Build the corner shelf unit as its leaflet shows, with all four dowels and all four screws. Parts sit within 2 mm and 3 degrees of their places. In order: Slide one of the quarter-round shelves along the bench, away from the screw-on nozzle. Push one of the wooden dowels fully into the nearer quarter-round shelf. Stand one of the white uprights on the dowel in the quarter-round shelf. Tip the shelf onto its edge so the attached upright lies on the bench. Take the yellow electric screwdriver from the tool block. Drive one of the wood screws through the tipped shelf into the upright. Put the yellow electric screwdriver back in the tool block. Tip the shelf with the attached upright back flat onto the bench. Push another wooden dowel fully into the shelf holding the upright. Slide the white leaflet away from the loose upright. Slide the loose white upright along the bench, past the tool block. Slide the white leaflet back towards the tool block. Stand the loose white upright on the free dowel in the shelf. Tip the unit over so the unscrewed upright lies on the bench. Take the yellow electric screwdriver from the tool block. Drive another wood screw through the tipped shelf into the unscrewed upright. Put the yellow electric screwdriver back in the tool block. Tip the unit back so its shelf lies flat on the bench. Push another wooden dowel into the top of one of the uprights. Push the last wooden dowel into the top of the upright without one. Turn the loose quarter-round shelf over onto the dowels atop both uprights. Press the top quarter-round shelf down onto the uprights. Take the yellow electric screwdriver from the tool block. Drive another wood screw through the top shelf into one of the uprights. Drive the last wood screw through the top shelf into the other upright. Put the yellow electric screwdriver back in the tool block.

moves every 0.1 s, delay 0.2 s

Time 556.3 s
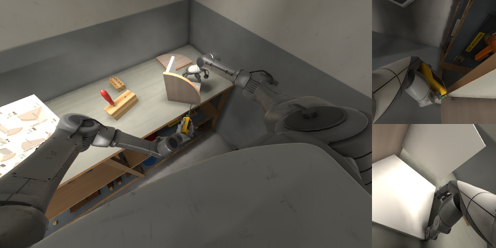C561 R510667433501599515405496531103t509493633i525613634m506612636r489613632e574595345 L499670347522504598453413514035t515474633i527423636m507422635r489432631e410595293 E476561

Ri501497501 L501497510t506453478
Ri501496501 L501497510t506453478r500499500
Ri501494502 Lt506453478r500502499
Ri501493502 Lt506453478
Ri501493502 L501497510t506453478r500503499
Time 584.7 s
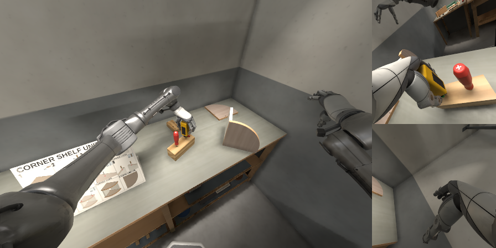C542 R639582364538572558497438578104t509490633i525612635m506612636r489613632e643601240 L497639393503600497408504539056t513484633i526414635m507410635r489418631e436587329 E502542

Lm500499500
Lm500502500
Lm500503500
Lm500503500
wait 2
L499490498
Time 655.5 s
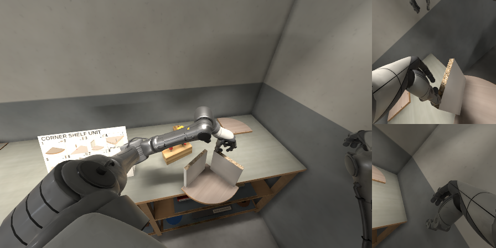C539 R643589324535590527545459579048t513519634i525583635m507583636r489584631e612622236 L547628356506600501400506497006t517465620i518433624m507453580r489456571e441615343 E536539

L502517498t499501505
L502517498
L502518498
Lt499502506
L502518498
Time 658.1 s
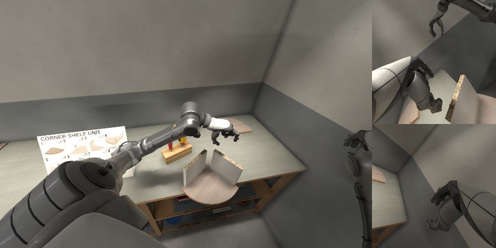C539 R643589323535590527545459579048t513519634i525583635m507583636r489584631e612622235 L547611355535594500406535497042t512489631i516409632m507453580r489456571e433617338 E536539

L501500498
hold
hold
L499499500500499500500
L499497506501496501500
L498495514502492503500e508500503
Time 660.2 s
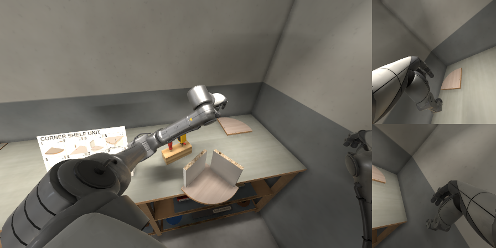C539 R643589323535590527545459579048t513519634i525583635m507583636r489584631e611622235 L541593392516592536433537435042t512489631i516409632m507453580r489456571e449612346 E536539

hold
hold
hold
R499497499 L500497499
R500490499e500491501 L500490499e502492500
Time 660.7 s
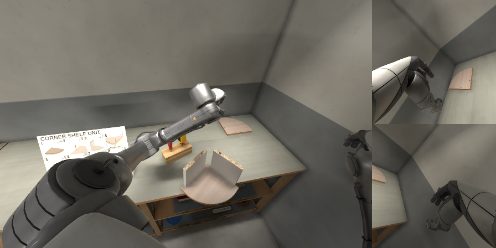C539 R643589323535590527545459579048t513519634i525583635m507583636r489584631e611622235 L540589396513590542440541431042t512489631i516409632m507453580r489456571e452611347 E536539

R500482499e500482501 L500481499e502483500
R499476498e501477501 L499475498e502477500
R499475498e501477502 L499475498e502477501
R499476499e501477502 L499477498e501478501
R500483499e499481499 L500483499e500481498
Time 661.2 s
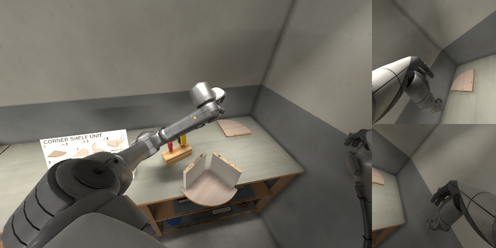C539 R643588323535590527545459579048t513519634i525583635m507583636r489584631e612621236 L540587396514590542440541431042t512489631i516409632m507453580r489456571e452610348 E536539

R500491499e498489498 L500491499e499490498
hold
hold
hold
hold
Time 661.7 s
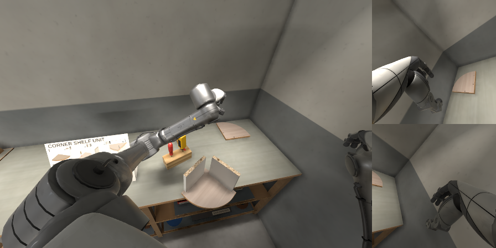C539 R643589323534590527545459579048t513519634i525583635m507583636r489584631e611622235 L540589396513590542440541431042t512489631i516409632m507453580r489456571e452611347 E536539

hold
R499499498 B500499503
L499499499 B500496509
B501491517
B501487525
B501484532
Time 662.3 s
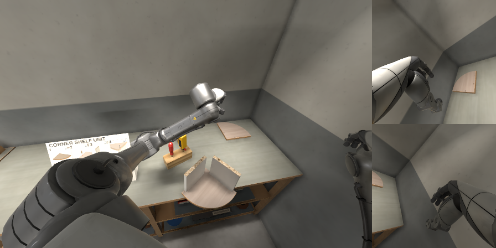C539 R643589323535590527545459579048t513519634i525583635m507583636r489584631e612622235 L540589396513590542440541431042t512489631i516409632m507453580r489456571e452611347 E536539

B501482538
B501478544
B502475551
B502472557
B503469563
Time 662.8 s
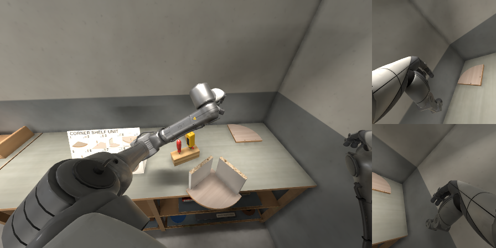C539 R643589323535590527545459579048t513519634i525583635m507583636r489584631e611622235 L540589396513590542440541431042t512489631i516409632m507453580r489456571e452611347 E536539

B503467567
B503465572
B503463576
B504461579
B504461581
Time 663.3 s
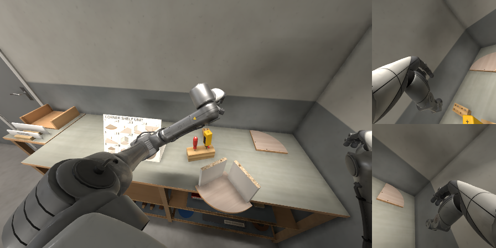C539 R643589323535590527545459579048t513519634i525583635m507583636r489584631e613622237 L540589396513590542440541431042t512489631i516409632m507453580r489456571e450611345 E536539

B504460583
B505458585
B505458586
B504458586
B504459585
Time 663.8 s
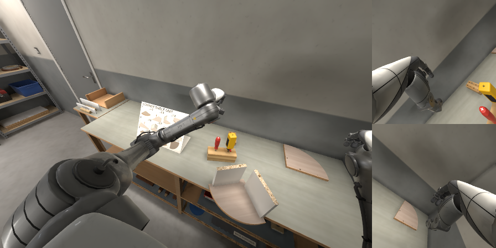C539 R643589323535590527545459579048t513519634i525583635m507583636r489584631e613622238 L540589396514590542440541431042t512489631i516409632m507453580r489456571e450611345 E536539

B504459583
B504460581
B504461579
B504463576
B504465572
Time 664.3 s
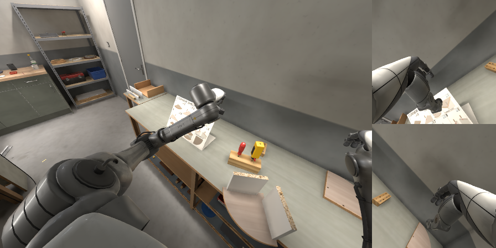C539 R643589323535590527545459579048t513519634i525583635m507583636r489584631e612622235 L540589396514590542440541431042t512489631i516409632m507453580r489456571e452611347 E536539

B503467568
B502469563
B502472557
B502475551
B502478545
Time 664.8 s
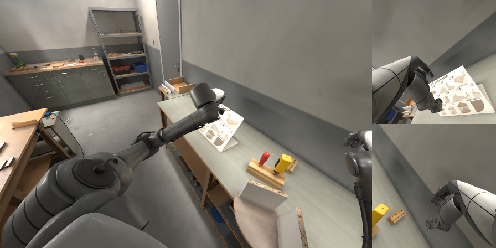C539 R643589323535590527545459579048t513519634i525583635m507583636r489584631e612622237 L540589396514590542440541431042t512489631i516409632m507453580r489456571e450611345 E536539

B501481539
B501484532
B501488525
B501492518
B500495510
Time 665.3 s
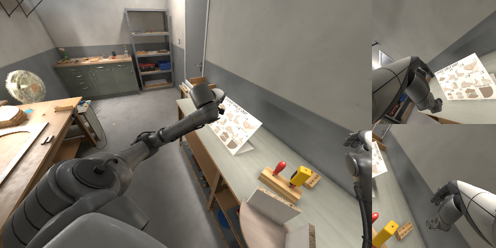C539 R643589323534590527545459579048t513519634i525583635m507583636r489584631e611622235 L540589396513590542440541431042t512489631i516409632m507453580r489456571e452611347 E536539

hold
hold
hold
hold
E499500
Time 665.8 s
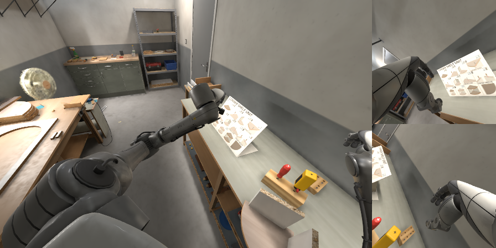C539 R643589323535590527545459579048t513519634i525583635m507583636r489584631e611622235 L540589396513590542440541431042t512489631i516409632m507453580r489456571e452611347 E536539

E489500
E468501
E438502
E407504
E379505
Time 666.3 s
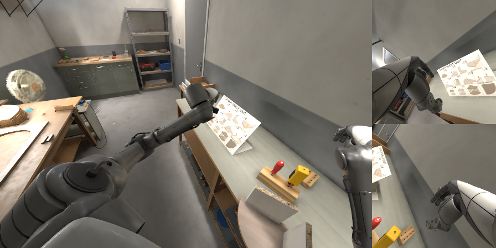C539 R632589338531590531536459584048t513519634i525583635m507583636r489584631e610622247 L521589400509590543448541425042t512489631i516409632m507453580r489456571e439611341 E529539

E356506
E342506
E337506
E340506
E353506
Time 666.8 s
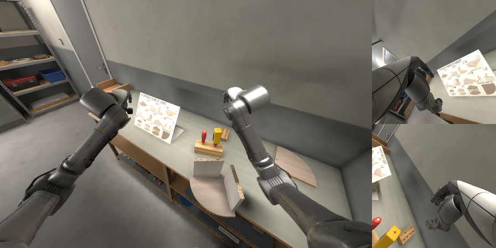C541 R539589396506590544478459588048t513519634i525583635m507583636r489584631e577621311 L414588378481590539505541409042t512489631i516409632m507453580r489456571e384610281 E492540

E373505
E401504
E435502
hold
hold
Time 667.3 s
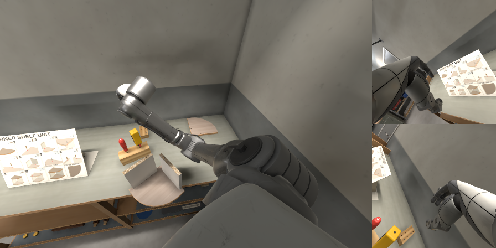C542 R421588382476590537426459553048t513519634i525583635m507583636r489584631e506621342 L338588286460590518563541434042t512489631i516409632m507453580r489456571e378610194 E451542

hold
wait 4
Rt500499500i500502500m499499499
Rt499493501i498509501m499488494r499494498
Rt497483501i495519501m499472478r499475486
Rt496476500i494524500m500466457r500463465
